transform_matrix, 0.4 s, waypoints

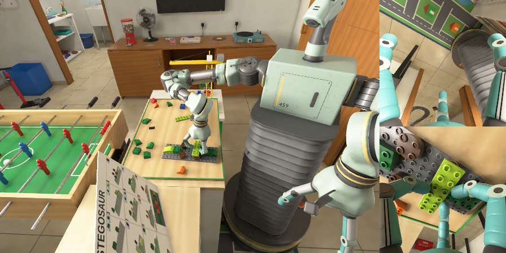R 300 -323 46, 2 -7 -100, -41 91 -7, 33, tips 0 -30 133, 18 13 130, -17 13 131. L 530 137 261, 0 0 -100, 0 -100 0, 142, tips 0 82 147, 71 -41 147, -71 -41 147. Base. Camera 862 31 708, -64 -45 -62, -54 84 -5
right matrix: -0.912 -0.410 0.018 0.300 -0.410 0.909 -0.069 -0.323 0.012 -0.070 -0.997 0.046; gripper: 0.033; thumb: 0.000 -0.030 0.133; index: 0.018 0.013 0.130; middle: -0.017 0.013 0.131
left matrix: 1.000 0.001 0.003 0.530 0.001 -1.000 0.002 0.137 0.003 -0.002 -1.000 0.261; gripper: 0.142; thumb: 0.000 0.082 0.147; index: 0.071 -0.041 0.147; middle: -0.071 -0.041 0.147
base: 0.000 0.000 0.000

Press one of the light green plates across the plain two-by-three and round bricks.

right matrix: -0.911 -0.411 0.020 0.299 -0.411 0.909 -0.071 -0.322 0.011 -0.073 -0.997 0.039; gripper: 0.018; thumb: 0.000 -0.024 0.130; index: 0.017 0.010 0.129; middle: -0.016 0.010 0.129
